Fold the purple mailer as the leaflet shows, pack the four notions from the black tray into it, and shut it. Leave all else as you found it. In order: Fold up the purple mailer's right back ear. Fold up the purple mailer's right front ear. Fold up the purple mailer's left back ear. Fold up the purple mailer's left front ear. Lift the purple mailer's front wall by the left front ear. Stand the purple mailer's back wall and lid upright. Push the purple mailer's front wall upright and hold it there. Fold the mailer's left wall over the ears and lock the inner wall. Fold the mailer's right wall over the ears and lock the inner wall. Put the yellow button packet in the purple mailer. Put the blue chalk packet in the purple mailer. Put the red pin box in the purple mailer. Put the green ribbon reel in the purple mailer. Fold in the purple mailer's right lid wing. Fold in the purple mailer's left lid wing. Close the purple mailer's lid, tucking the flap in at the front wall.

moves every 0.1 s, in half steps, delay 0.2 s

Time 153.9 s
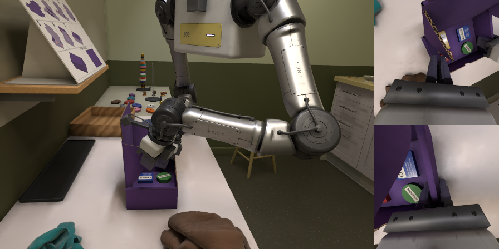C519 R479621474465594496492501600026e501570557 L476588418469590529550489586014e570551387

R513464502501500499540e504500502 L518404538470492484540
R518442502501502499532e511498501 L511396542467490487534
R520434507501502499500e517496504 L498404540469494490500e396490484
R515448516501500489500 L474420534475506493500e378466470
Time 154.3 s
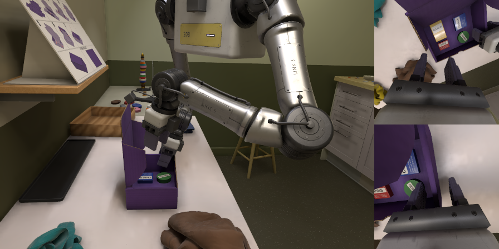C519 R481613475466594497492501600060e502569558 L480570424479597510547501588050e560551385

R504472529500500473500 L449436527482520495500e370446464
R495490545500500459500 L415450526487534498500e363420460
R493498555499500455500 L394460526490544501500e362398461
R495508539499500466500 L391476529493536501500e375404479
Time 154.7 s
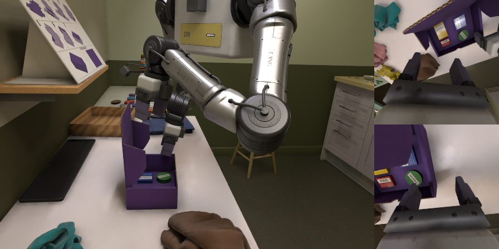C519 R483606481483599497492502600076e503568563 L470556431482598498559512580066e532540378

R499516520499500482500 L401492531497522500500e400440510
R501516507 L427502526e434478525
R501512501 L452506522
R501510499 L475506514
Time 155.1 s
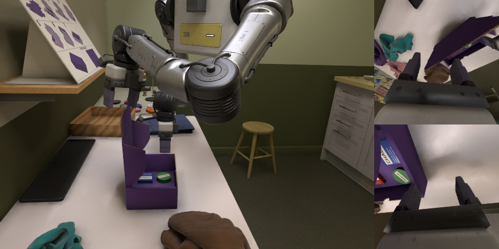C519 R482608487500600496493504600076e502567568 L450553437482598498572515568066e511526378

R501510499 L488502505
R500514500 L497502500
R500516500
R500516500
